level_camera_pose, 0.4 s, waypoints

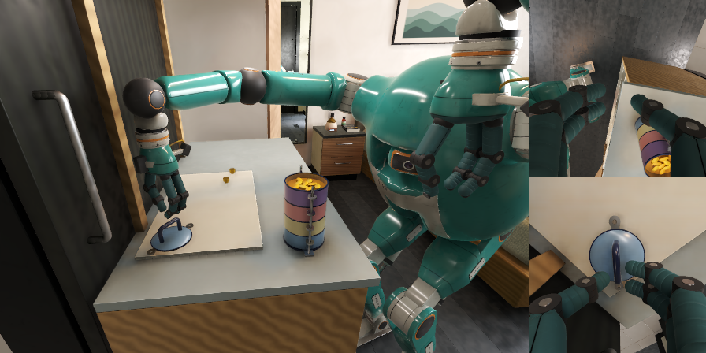R -223 293 493, 0 100 0, 85 0 -53, 16, tips 0 -17 143, 12 16 145, -12 15 145. L 246 161 320, 0 100 -1, -97 0 -23, 27, tips 0 23 146, 12 -21 147, -12 -21 147. Base. Camera 1077, -1 41 91, 100 2 0
R444573373500600500585500447016t500500500i500500500m500500500 L561540330500600499403500477027t500500500i500500500m500500500 B500500500

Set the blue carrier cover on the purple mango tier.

R444574373500600500585500447026t500495502i500505502m500506502 L561540330500600499403500477028t500500499
